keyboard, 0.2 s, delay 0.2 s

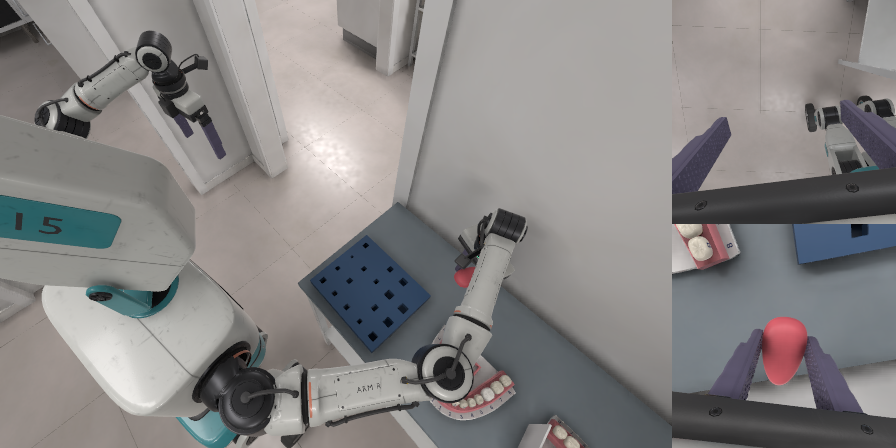R 298 833 326, 0 100 0, -37 0 93, 49. L -397 641 656, 0 100 0, 79 0 -62, 128. Base. Camera 1786, -5 86 51, 100 5 0

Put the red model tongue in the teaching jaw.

R> a1 r1 s20 e13 x5
